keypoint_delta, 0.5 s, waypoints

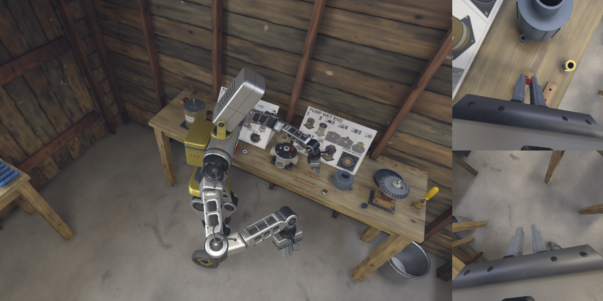R 284 1128 436, 14 94 -32, -91 0 -41, 17. L 585 1288 1003, 38 92 -11, -27 0 -96, 11. Base. Camera 1352, 2 75 67, 100 -2 0

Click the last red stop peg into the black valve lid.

R500500500 L438408546492501497493501474 B500500500
